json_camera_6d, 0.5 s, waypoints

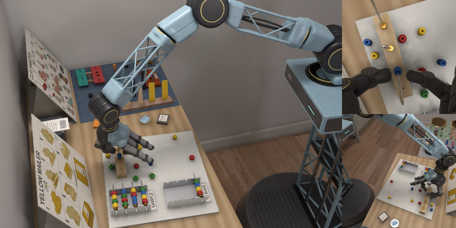R -194 144 1649, 9 58 81, 99 7 -15, 25, tips 0 -25 158, 30 115 165, 0 23 160, -30 125 157. Camera 1228, 0 -77 -63
{"arm": {"position": [-0.194, 0.144, 1.649], "rotation": [0.145, -0.811, 0.566, 0.986, 0.068, -0.154], "gripper": 0.025, "thumb": [0.000, -0.025, 0.158], "index": [0.030, 0.115, 0.165], "middle": [0.000, 0.023, 0.160], "ring": [-0.030, 0.125, 0.157]}}

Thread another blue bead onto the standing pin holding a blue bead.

{"arm": {"position": [-0.185, 0.066, 1.583], "rotation": [0.304, -0.713, 0.632, 0.951, 0.184, -0.249], "gripper": 0.025, "thumb": [0.000, -0.025, 0.158], "index": [0.030, 0.123, 0.159], "middle": [0.000, 0.023, 0.160], "ring": [-0.030, 0.125, 0.157]}}
